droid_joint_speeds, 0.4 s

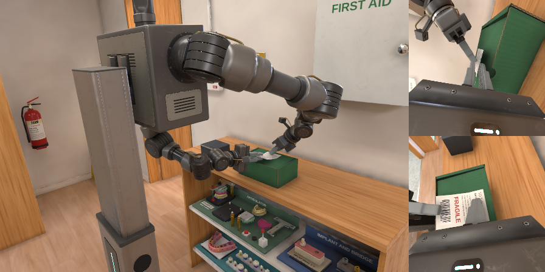R joints 66 23 -93 66 -41 21 40, 580 -60 106, -2 71 -71, 100 3 0, 0. L joints 14 0 -81 80 65 -20 -75, 492 -59 111, 96 -20 -17, -17 -1 -99, 10. Torso joints 919. Base. Camera -375 -799 582, 58 75 -31, 78 -63 -7

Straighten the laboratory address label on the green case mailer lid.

[0.00, 0.03, 0.02, 0.07, -0.01, -0.04, 0.03, 1.00, -0.08, 0.08, -0.05, 0.24, 0.12, -0.01, -0.18, 0.54, 0.000, 0.000, 0.000, 0.000]
